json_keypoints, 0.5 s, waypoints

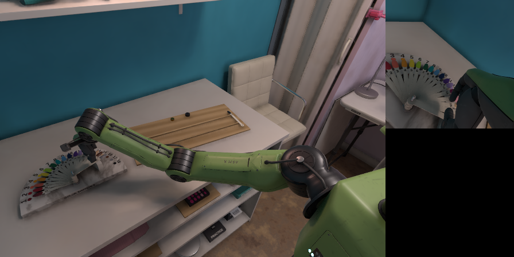R 598 -535 75, -2 4 -100, 45 -89 -4, 6, tips 17 31 107, 18 62 108, 6 43 74, -10 40 66. Base. Camera 443 68 659, -26 -72 -64, -95 30 4
{"arm": {"points": [601.2, -539.7, 195.3, 592.3, -523.5, 76.0, 604.1, -546.8, 74.8], "thumb": [17.5, 31.4, 106.8], "index": [17.9, 61.9, 107.7], "middle": [5.9, 43.0, 73.7], "ring": [-9.8, 40.4, 65.7]}, "base": [0.0, 0.0, 0.000]}

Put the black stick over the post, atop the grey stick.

{"arm": {"points": [534.0, -621.0, 206.5, 556.2, -664.9, 96.2, 567.8, -684.3, 109.4], "thumb": [17.5, 31.3, 106.8], "index": [17.8, 61.9, 107.6], "middle": [5.8, 43.1, 73.9], "ring": [-9.8, 40.4, 65.8]}, "base": [-0.2, 0.0, 0.000]}
